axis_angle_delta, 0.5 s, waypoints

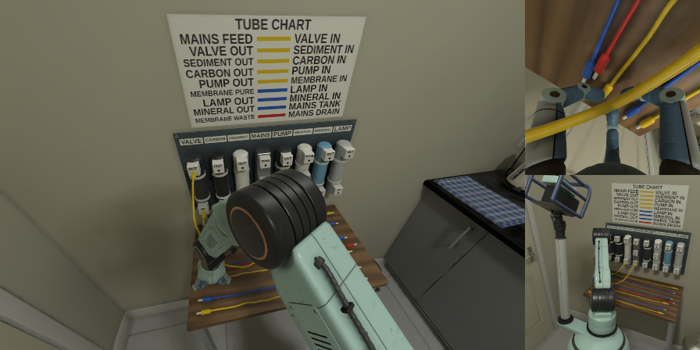R 432 329 831, 14 15 -98, -98 -10 -16, 26, tips 0 -21 132, 18 10 133, -18 11 133. Base. Head -8 36. Camera 59 198 1547, 80 -11 -59, -14 -99 0

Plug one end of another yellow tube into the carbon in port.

position: 0.4 -0.2 -2.9; rotation: 0.00 0.00 1.00 0.5; gripper: 2.6; thumb: 0.0 0.0 0.0; index: 0.1 0.0 0.0; middle: 0.0 0.0 -0.1
base: 0.0 0.0 0.0
head: 0.1 0.1
